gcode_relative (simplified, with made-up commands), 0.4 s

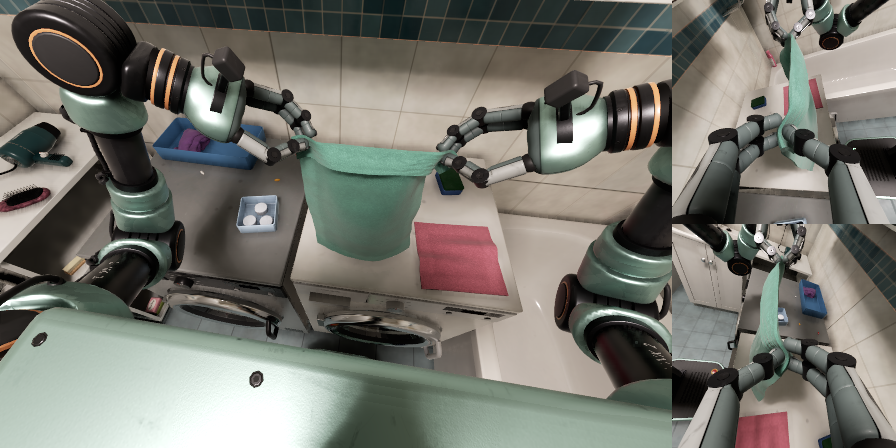R 412 -109 1244, 22 80 -56, 93 1 37, 0, tips 0 -7 143, 12 7 146, -12 8 145. L 411 105 1244, 24 -79 -56, -93 -1 -37, 0, tips 0 6 142, 12 -10 146, -12 -10 144. Base. Head 9 57. Camera 123 10 1482, 53 8 -84, 15 -99 0

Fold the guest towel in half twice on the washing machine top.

G4 P0
